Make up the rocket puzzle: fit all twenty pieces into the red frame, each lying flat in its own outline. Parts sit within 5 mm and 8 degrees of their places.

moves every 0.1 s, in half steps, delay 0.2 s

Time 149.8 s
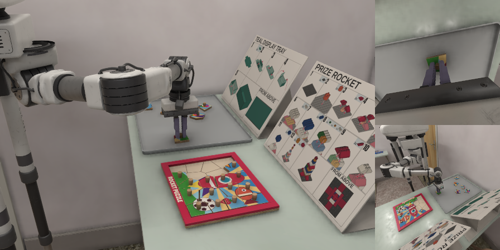C524 R492625511500600500403500474011e467557424

R500458490500482500500
R500470482500470500500e484484484
R500478476500458500500
R498486470500444500500
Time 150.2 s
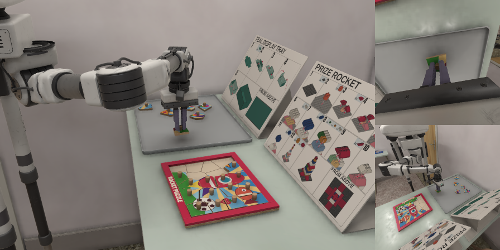C524 R492617510500600500405500468011e465553423

R500494464500436502500
R500498462498430502500
R500500462498430500500e476510472
R500500462500430500500e474510472
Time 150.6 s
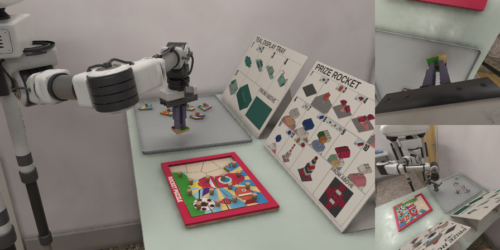C524 R492614504500600501422500437011e461554418

R500500462500430500500e474510474
R500500462500430500500
R498500462500430500500
R500500462500430500500
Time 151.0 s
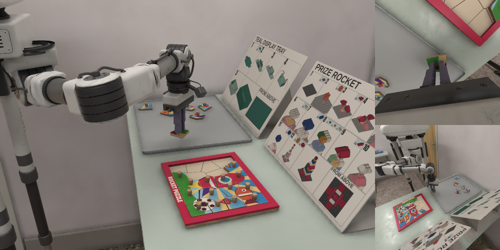C524 R492614497499600500460500408011e456556413

R500500462498430500500
R500500464498430500500e474508478
R498500464500430500500e474506482
R500500462500430502500e472512478
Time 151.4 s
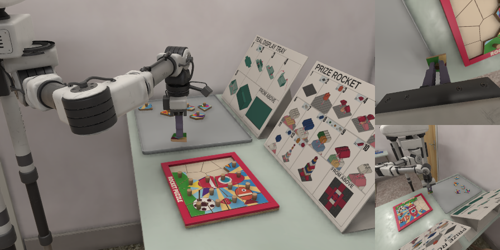C524 R492614489500600500508500400011e451560408

R500500462500430502500e472516478
R500502462500430500500e472510482
R500500462500430500500
R500500462500430500500
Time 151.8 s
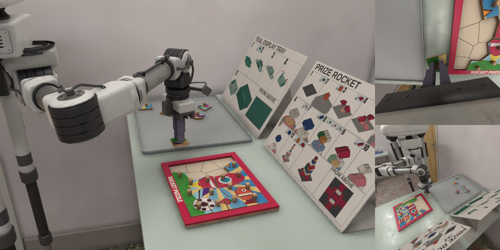C524 R492614482499600500553501415011e446562404

R500498462500430500500
R500502462500430500500
R500504462500430500500e472512484
R500508462500430500500e470510484
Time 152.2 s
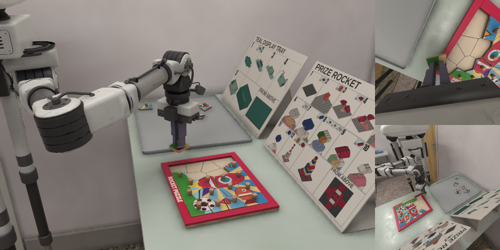C524 R492614474499600500586501450011e440565400

R498510464500430500500e470510484
R498514466500438498500e474512486
R500510472500448500500
R500508478500460500500
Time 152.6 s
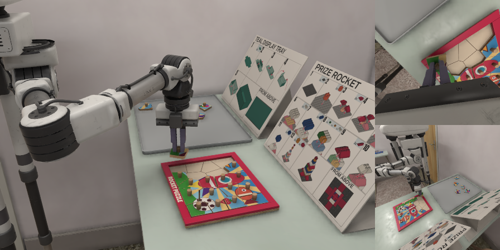C524 R492615466499600501600501496011e434568397

R500508486500472500500
R500506492500486500500
R500502498
hold
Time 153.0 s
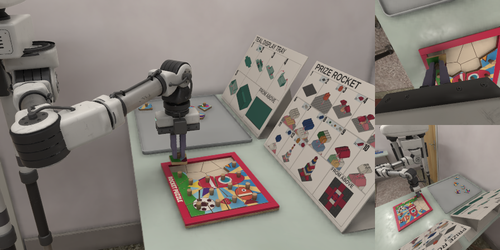C524 R492617462500600501597500525011e430570396

hold
R500508502
R500514504500500498500
R500522504
R500522502
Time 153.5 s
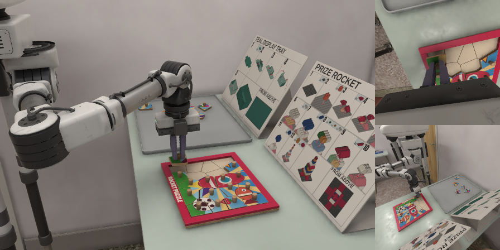C524 R492618462499600501596500527011e430570396

R500522500
R500520500
R496516502
R494510502
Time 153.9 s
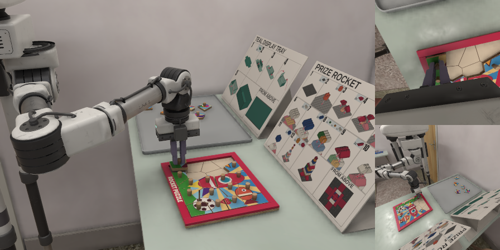C524 R492622462500600501596500527011e430573396

hold
hold
hold
R500500500500500500513
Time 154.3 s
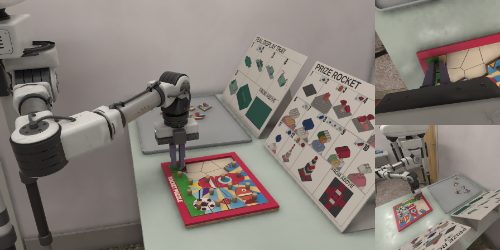C524 R491624462500600501596499527011e430574396

hold
hold
hold
hold
hold
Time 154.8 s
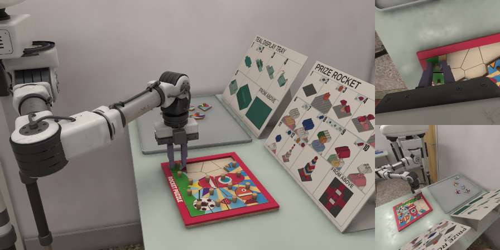C524 R491624462500600501596499527024e429574396

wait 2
R500482500
R500464504
R504456516500504500500e518472506
R506464536500512502500
R509472562500520502500
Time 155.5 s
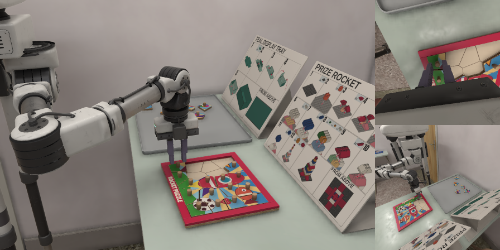C524 R491620463501600501596499527024e430573396

R513482586500528500500
R519488612500536500500e595478559
R523494628500542500500e605478573
R522498638500546500500e609480589
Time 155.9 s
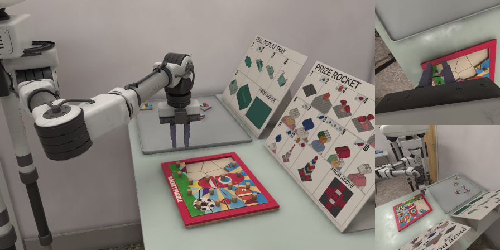C524 R493615476500600500599500512024e440568400

R522500638502546500500e601486597
R520502638502546500500e593488605
R522500638502546500500e585490613
R522502638500548500500e575488615
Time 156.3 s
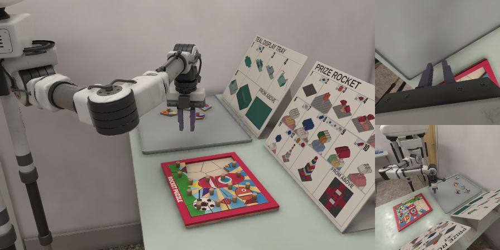C524 R498614503499600500598501481024e462564417

R522504638500548498500e567492625
R522508638500546498500e557498627
R520512636502544500500e545500625
R521516622502540500500e533502616
